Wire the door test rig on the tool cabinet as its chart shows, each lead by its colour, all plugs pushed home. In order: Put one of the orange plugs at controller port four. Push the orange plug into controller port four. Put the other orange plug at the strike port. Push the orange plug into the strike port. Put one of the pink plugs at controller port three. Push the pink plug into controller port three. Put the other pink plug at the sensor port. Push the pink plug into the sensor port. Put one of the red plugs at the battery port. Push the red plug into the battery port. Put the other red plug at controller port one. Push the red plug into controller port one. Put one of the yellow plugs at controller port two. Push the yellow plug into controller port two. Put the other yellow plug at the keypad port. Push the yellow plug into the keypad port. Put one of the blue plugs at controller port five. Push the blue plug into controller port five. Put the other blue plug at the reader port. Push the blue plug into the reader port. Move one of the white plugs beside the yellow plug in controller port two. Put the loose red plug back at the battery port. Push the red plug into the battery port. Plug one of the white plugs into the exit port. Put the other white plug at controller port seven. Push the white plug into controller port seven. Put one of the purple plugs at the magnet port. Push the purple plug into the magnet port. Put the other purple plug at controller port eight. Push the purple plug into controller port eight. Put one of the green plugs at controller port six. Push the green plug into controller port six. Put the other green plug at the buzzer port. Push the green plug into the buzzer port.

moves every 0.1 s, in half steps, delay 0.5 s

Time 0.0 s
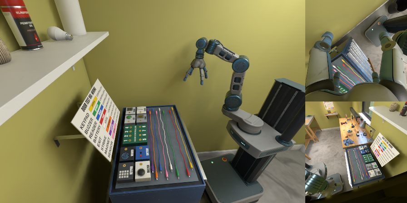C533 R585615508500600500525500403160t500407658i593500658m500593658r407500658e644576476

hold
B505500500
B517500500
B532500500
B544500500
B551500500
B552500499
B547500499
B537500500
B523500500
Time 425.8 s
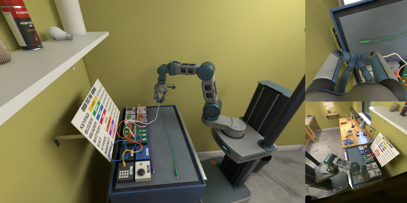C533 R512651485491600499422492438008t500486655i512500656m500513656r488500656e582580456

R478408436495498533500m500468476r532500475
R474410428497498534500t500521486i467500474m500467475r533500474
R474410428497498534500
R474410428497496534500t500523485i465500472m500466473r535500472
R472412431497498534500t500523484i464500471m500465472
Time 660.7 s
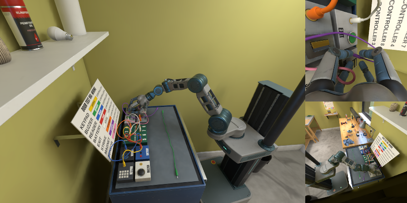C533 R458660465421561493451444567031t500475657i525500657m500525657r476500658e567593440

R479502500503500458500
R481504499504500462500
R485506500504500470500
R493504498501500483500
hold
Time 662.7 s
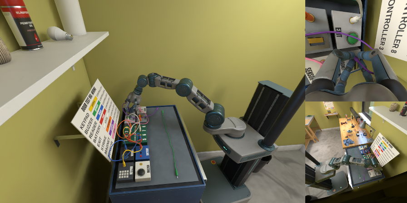C533 R453660464457590496430469564016t500484657i517500658m500519657r483500658e550603447

Rt500524483i464500473m500465475r536500472
Rt500528479i459500465m500460467r542500464
Rm500461468
Rt500526481
Rm500462469
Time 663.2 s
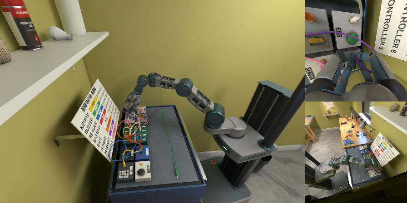C533 R453660464457590496430469564009t500488658i514500658m500516658r487500659e550603447

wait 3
R496500499
R496504499
R496506499
R496510499
R494514500
R493516498
R493520498
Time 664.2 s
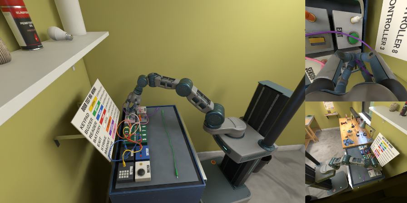C533 R454660464457590496430470564005t500490656i512500657m500513656r489500657e550604447

R493524498
R491528498
R491532498
R493530498
R491532498
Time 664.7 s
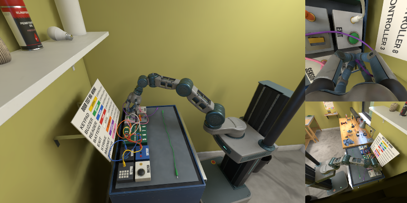C533 R454661464457590496430469564004t500490656i512500657m500513656r489500657e550604447

R491532498
R494506502500500500500
R494504500499500498500
hold
hold
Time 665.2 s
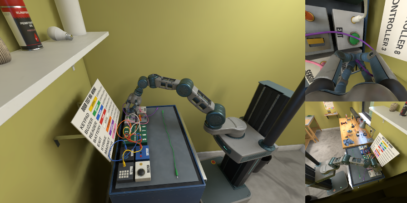C533 R454662464456590496430468564004t500490656i512500657m500513656r489500657e550604446

hold
hold
R498502501500500500500
hold
hold
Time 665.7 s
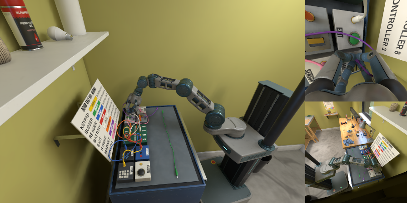C533 R454662464457590496430469564004t500490656i512500657m500513656r489500657e550604446

hold
hold
R500500500500500500500
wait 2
Rt500525482
Rt500517489i472500481m500473482r528500480
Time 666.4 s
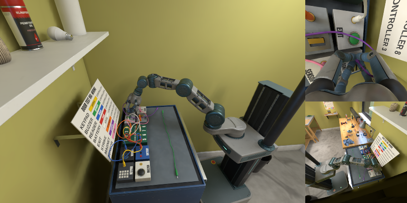C533 R454662464457590496429469564004t500490656i512500657m500513656r489500657e550604446

Rt500503498i493500497m500493497r506500497
Rt500498500i502500500m500501500r497500500
Rt500496500i504500500m500503500r496500500
Rt500493500i507500500m500507500r492500500
Rt500482500i517500499m500518499r481500499
Rt500484501i514500500m500515500r485500500
Rt500490501m500509500r488500500
Rt500495502i503500500m500502501r493500501
Rm500501501
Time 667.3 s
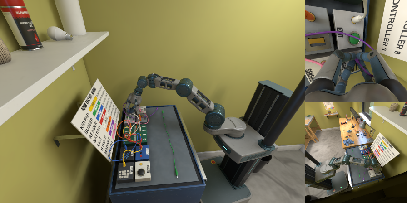C533 R454662464457590496429469564010t500487656i515500658m500516657r486500657e550603446

Rt500499500i495500498m500497499r502500500
Rt500503499i491500497m500492497r508500498
Rt500504498i490500496m500490496r510500497
Rt500497501i504500501m500502501r497500501
Rt500495502
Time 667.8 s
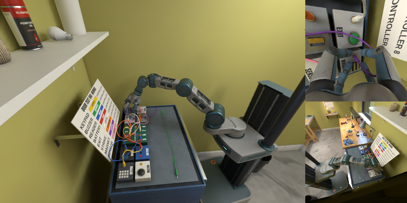C533 R454662464457590496430469564039t500472657i530500657m500530657r471500656e550603446

Rt500493503i508500503m500506503
Rt500494503r496500502
Rt500494503r497500502
hold
R498506499t500494502r497500501
R497502497499500502500t500493502
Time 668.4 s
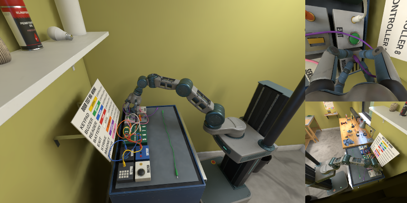C533 R454662464457590496430469564034t500474656i526500656m500527656r474500656e550603446

R499492498r497500501
R504480499499500504500r497500501
R508466500500500506500t500500499r499500500
R513456501498500509500t500504499r501500500
R515452500498500509500t500504499r502500499
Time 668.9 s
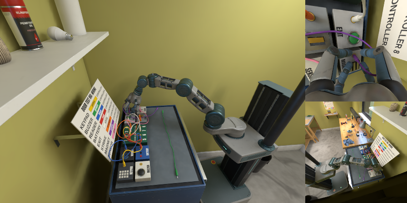C533 R454661465457590496430469564039t500472657i530500657m500530658r471500657e550603446

R515450502499500511500
R517440501499500513500
R521430502499500513500
R523426502499500513500
R526432503499500511500
